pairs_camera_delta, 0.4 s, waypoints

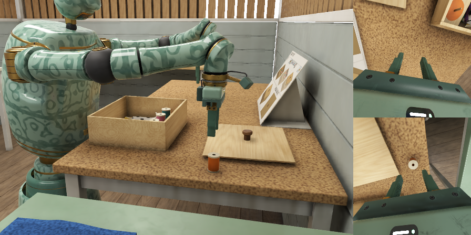R 99 30 871, -1 96 28, -24 27 -93, 52. L 118 -154 1347, 0 96 29, -97 -7 24, 46. Base. Camera 1202, 0 -96 -29

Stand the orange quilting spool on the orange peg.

R: position x=+5 y=+41 z=+5 rotation rx=-0.1 ry=+0.2 rz=-0.5 grip=+3 | L: position x=+0 y=+0 z=+0 | base forward=+0 left=+0 turn_left=+0.0
